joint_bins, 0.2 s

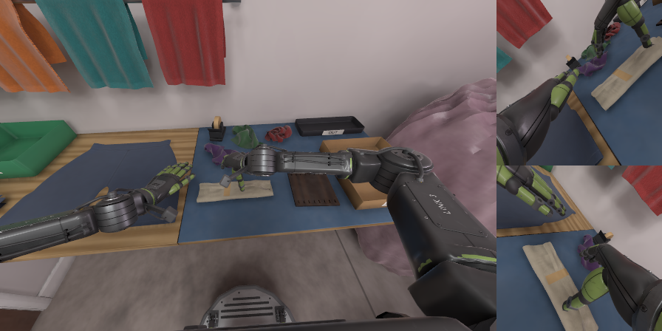R joints 79 26 -92 107 39 -57 59, 497 34 875, 13 10 -99, 81 56 17, 96, tips 15 -12 123, 21 105 124, 4 106 125, -12 106 122, -28 103 103. L joints 68 72 -92 135 15 -52 75, 436 211 867, 29 -8 -95, -93 23 -30, 30, tips 56 -104 74, 26 -144 97, 4 -154 102, -18 -145 97, -40 -125 83. Torso joints 374. Base. Head -3 46. Camera 103 -3 1344, 69 -4 -72, -5 -100 0

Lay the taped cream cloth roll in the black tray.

127 124 129 127 126 117 137 255 128 128 128 128 128 128 128 128 128 128 128 128 128 128 128 128 128 128 128 128 128 128 77 128 128 128 128 128 128 128 128 128 128 128 128 128 128 128 128 128 128 128 128 128
